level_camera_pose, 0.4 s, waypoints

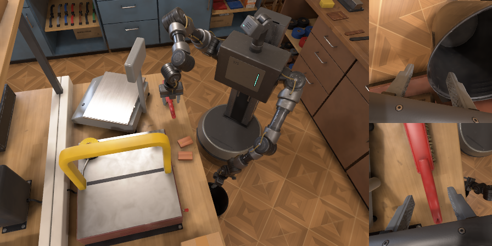R -37 1010 827, -1 100 5, 98 0 21, 60. L 258 1680 661, -31 95 0, -29 -9 -95, 60. Camera 1972, 3 82 57, 100 -3 0
R491753457499600505598500521060 L565920415469595500471491405060

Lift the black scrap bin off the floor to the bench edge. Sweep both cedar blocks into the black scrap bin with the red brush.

R491767457499600506598500521060 L565936415470595500471491405060
